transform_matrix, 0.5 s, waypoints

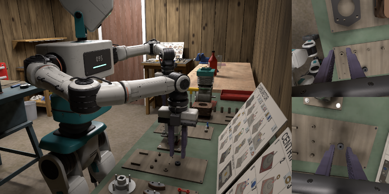R 534 -131 50, 0 0 -100, 100 3 0, 30. L 373 264 96, 0 0 -100, 100 3 0, 30. Base. Camera 732 -863 480, -38 88 -28, 92 39 -3
right matrix: -0.029 1.000 0.001 0.534 1.000 0.029 0.000 -0.131 0.000 0.001 -1.000 0.050; gripper: 0.030
left matrix: -0.027 1.000 0.000 0.373 1.000 0.027 -0.001 0.264 -0.001 0.000 -1.000 0.096; gripper: 0.030
base: 0.000 0.000 0.000

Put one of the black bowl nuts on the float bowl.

right matrix: -0.028 1.000 0.003 0.534 1.000 0.028 0.002 -0.132 0.002 0.003 -1.000 0.016
